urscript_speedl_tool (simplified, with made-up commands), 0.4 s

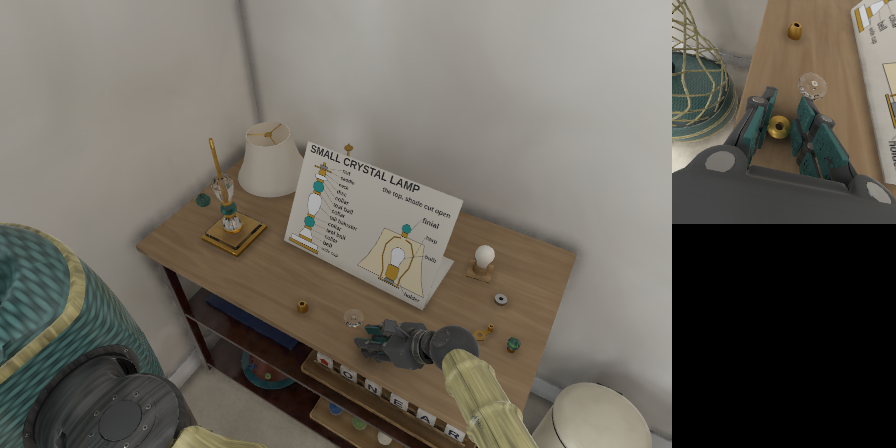R 53 912 542, -61 64 47, 61 0 79, 28. Base. Camera 943, -2 71 70, 100 3 0

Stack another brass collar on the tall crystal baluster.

speedl(in_tool([0.036, 0.000, -0.026, 0.00, 0.00, 0.00]), a=5)
rq_move(213)
set_base([0.000, 0.000, 0.000])
